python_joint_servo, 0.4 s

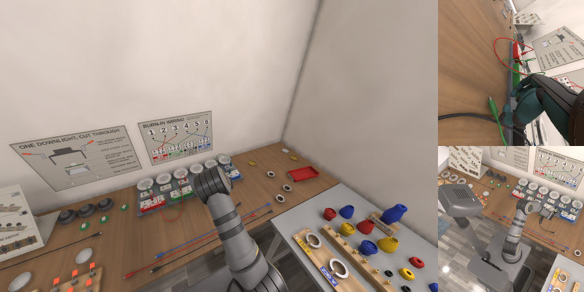R joints -11 50 -31 105 -77 -58 21, 535 -10 34, 33 -2 -94, 43 89 14, 11, tips 14 23 91, 14 56 92, 6 37 62. Torso joints 566. Base. Camera 20 122 756, 75 -34 -57, -42 -91 0
arm.servo_j([-0.192, 0.870, -0.547, 1.840, -1.349, -1.013, 0.363])
arm.gripper.move(0.011)
arm.move_thumb(0.014, 0.023, 0.091)
arm.move_index(0.014, 0.056, 0.092)
arm.move_middle(0.006, 0.037, 0.062)
torso.move(0.566)
base.move(0.000, 0.000, 0.000)

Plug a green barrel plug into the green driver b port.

arm.servo_j([-0.197, 0.837, -0.554, 1.869, -1.326, -0.939, 0.689])
arm.move_thumb(0.015, 0.023, 0.091)
arm.move_index(0.015, 0.056, 0.091)
